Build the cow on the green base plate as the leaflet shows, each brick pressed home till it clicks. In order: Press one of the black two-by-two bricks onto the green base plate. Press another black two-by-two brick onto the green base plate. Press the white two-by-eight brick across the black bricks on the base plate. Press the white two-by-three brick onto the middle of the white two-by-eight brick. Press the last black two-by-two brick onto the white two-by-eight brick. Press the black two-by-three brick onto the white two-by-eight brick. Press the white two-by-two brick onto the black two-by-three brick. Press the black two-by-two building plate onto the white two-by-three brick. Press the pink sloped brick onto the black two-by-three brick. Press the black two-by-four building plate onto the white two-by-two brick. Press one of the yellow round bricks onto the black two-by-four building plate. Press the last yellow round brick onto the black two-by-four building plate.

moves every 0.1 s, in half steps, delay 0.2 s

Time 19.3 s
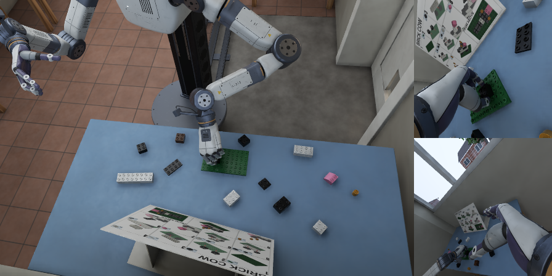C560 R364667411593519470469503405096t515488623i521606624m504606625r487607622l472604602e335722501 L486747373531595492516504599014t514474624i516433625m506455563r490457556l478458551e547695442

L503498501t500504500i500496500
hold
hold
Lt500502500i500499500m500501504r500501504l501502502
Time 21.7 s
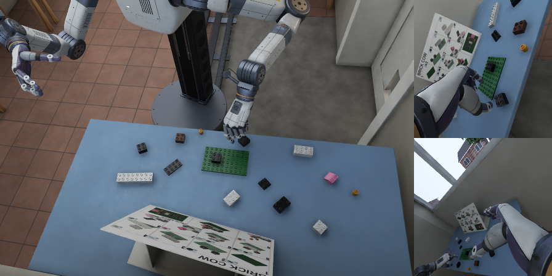C560 R364667410593519470469503405096t515488623i521606624m504606625r487607622l472604602e335722501 L509734389519595477572502569035t515487624i515419625m506456574r490459566l479461559e560689484

L506512504e492516509
Le498506501
hold
L500500500
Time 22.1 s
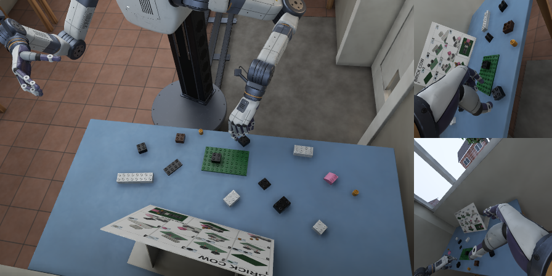C560 R364668410593519470469503405096t515488623i521606624m504606625r487607622l472604602e335722501 L512736391517595475579503562035t515487624i515419625m506456574r490459566l479461559e558693490

hold
hold
L500522500t501494500i500505500e489520504
L503542501e478542509
L503550501i499505500e470552512
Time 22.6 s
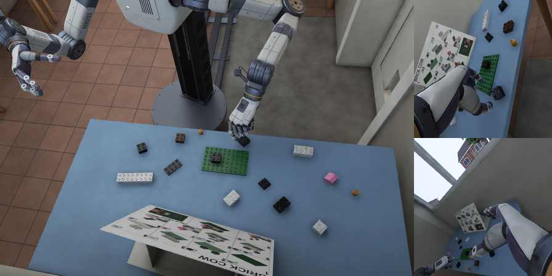C560 R364667410593519470469503405096t515488623i521606624m504606625r487607622l472604602e335722501 L512736391517595475579502562034t515487624i515419625m506456574r490459566l479461559e558693490

L503546501t500497500i500504500e470550510
L500530500t500497500i500504500e478532505
L500516500i500504500
Lt500497500i500504500
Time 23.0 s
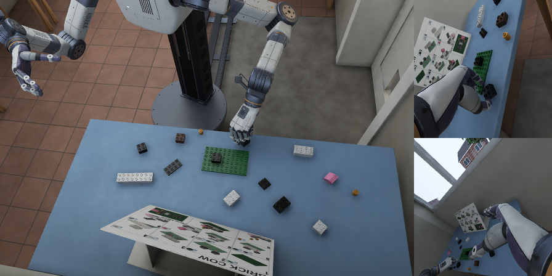C560 R364668410593520470469503405096t515488623i521606624m504606625r487607622l472604602e335722501 L512746391517595475579502562025t515481624i515425625m506456574r490459566l479461559e552703492

Lt500497500i500504500
Lt500497500i500504500
Lt500497500i500504500
Lt500497500i500504500
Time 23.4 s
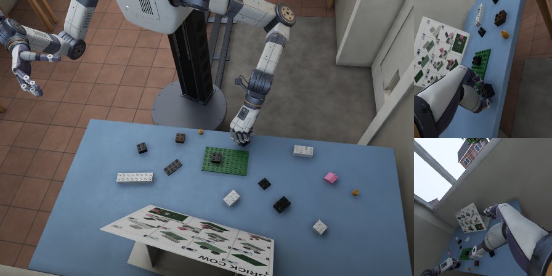C560 R364667410593519470469503405096t515488623i521606624m504606625r487607622l472604602e335722501 L512748391517595475579502562019t516478624i515430625m506456574r490459566l479461559e551704493

Li500501500
Lt500494499i501507498r500500499
Lt501486497i502515496m500500497r500500497l500500498
L500496500t501479494i503522493l501500497
L499480498502498499500i503520494m500500497r500500497
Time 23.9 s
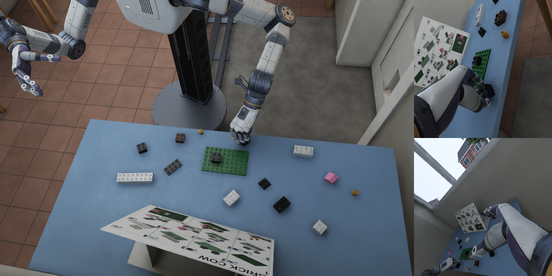C560 R364667410593519470469503405096t515488623i521606624m504606625r487607622l472604602e335722501 L512747391517595475579502562016t516476624i515433625m506456574r490459566l479461559e551704492

L499462496502496499500t502477493i503520493m500500497r500500497l501499497
L494460483500484500500m500500497r500500497
L491468471500472500500t502478494m500500497r500500497l500500498
L488478464500466500500i503521493m500500497r500500497l500500498
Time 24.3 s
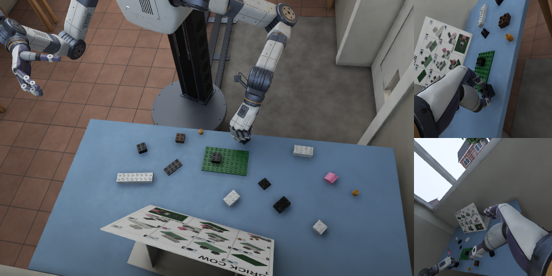C560 R364667410593519470469503405096t515488623i521606624m504606625r487607622l472604602e335722501 L512743390517595476578502563015t515475624i516434625m507456570r490459562l479461556e552703491

L487486460500464500500
L487490460498464501500m500500497r500499497l500499498
L490490461498464501500
L490490461500464500500
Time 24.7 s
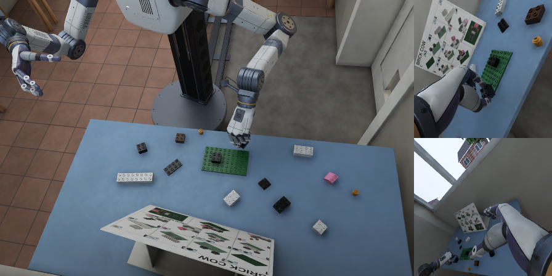C560 R364668410593520470469503405096t515488623i521606624m504606625r487607622l472604602e335722501 L509738382523596481558502581014t515475624i516434625m507456566r490459559l479460553e550707483

L490490461500464500500m500499498r499499499l500499499
L488490462500464500500
L488492464499466503500
L493502471498474501500
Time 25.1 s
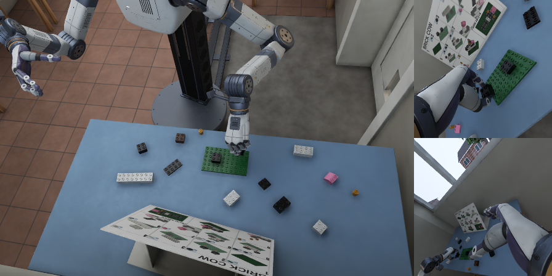C560 R364667410593520470469503405096t515488623i521606624m504606625r487607622l472604602e335722501 L507736374527596488535502594015t515475624i516434625m507455563r490458557l478459551e547711471

L494516483500484500500
L498514492500492500500
hold
hold
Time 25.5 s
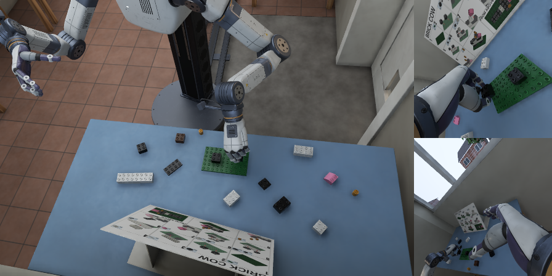C560 R364668410593520470469503405096t515488623i521606624m504606625r487607622l472604602e335722501 L506737369528596492518503598015t515475624i516434625m507455563r490458556l478458551e543713462

hold
hold
L500518500501496497500t503478493r500499499
L500536500501494497500
L500534500501494497500
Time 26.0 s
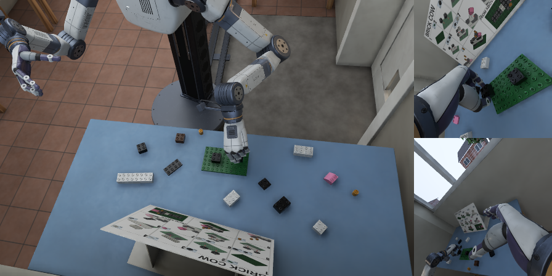C560 R364667410593519470469503405096t515488623i521606624m504606625r487607622l472604602e335722501 L506737369528596492518503598015t515475624i516434625m507455563r490458556l478458551e543714462

L500520500
L500510500
L500506500
L500504500
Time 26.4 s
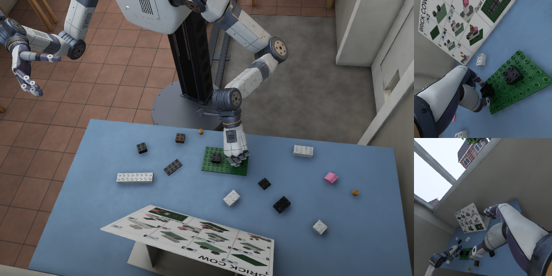C560 R364668410593519470469503405096t515488623i521606624m504606625r487607622l472604602e335722501 L506743369530595494514502599015t516474624i516434625m507455563r490457556l478458551e541716462

hold
hold
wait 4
L499500503500504500500
L499500503499506498500
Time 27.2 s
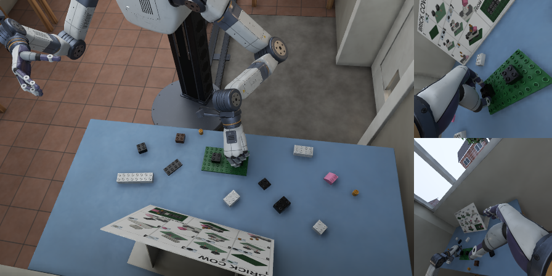C560 R364667410593519470469503405096t515488623i521606624m504606625r487607622l472604602e335722501 L506744369530595494514502599015t516474624i516434625m507455563r490457556l478458551e541716463

hold
hold
hold
L500504500
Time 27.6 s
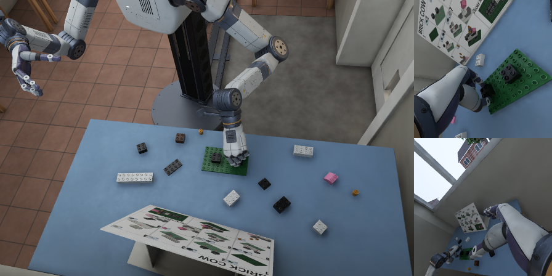C560 R364667410593519470469503405096t515488623i521606624m504606625r487607622l472604602e335722501 L506744369531595493517502599015t516474624i516434625m507455563r490457556l478458551e542716463

L500506500
L500514500
L500520500
L501524502
L501530502
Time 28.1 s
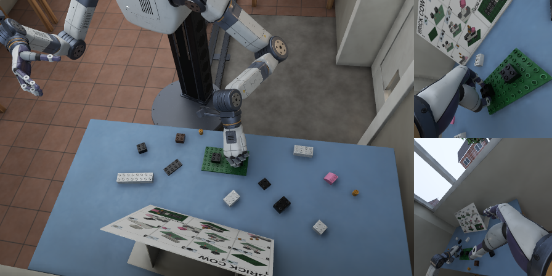C560 R364667410593519470469503405096t515488623i521606624m504606625r487607622l472604602e335722501 L506745369531595493517502599015t516474624i516434625m507455563r490457556l478458551e541716464

hold
Lt502479494
L502522499
hold
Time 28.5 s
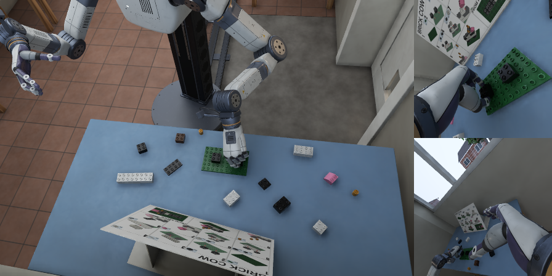C560 R364667411593519470469503405096t515488623i521606624m504606625r487607622l472604602e335722501 L505747369531595491517503599014t514474623i515434625m507455563r490457556l478458551e541717464

hold
L503510501t502484496i502516495
L503502501t501495499i501506499
L502500499t500501500i500499500
Lt500503500i501497500
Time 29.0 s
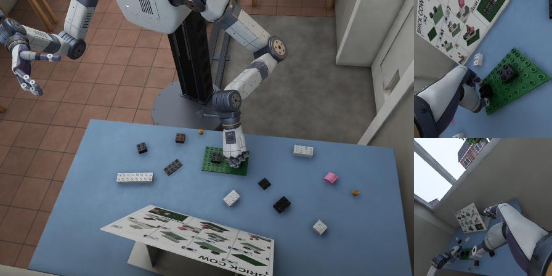C560 R364668410593519470469503405096t515488623i521606624m504606625r487607622l472604602e335722501 L505747369531595492517503599015t513474623i515433625m507455563r490457556l478458551e541717464

Lt499505500i500495500
L502498499t500517500i500483500m500501505r500502504l500500503
L502492499t501515500m500501506r500501504l500501503
L500484500t502510500m500500506r500502507l501502506
